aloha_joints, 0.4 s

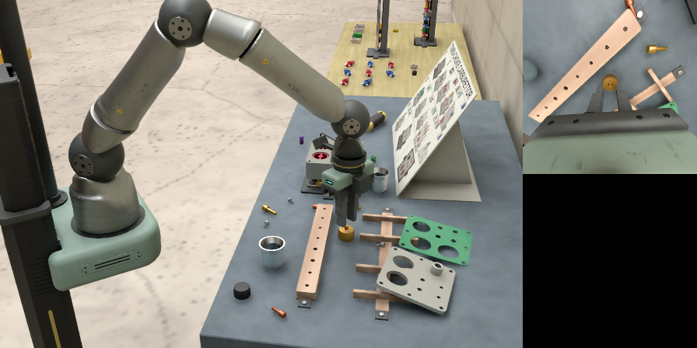R joints 44 33 12 97 -8 51 46, 475 -312 53, -1 0 -100, 97 26 0, 22. Torso joints 477. Base. Camera -150 -1234 746, 37 80 -47, 90 -44 -4
[0.772, 0.576, 0.203, 1.700, -0.144, 0.886, 0.797, 0.20, 0.477, 0.000, 0.000, 0.000]

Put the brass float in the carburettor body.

[0.767, 0.599, 0.196, 1.707, -0.148, 0.855, 0.800, 0.20, 0.477, 0.000, 0.000, 0.000]
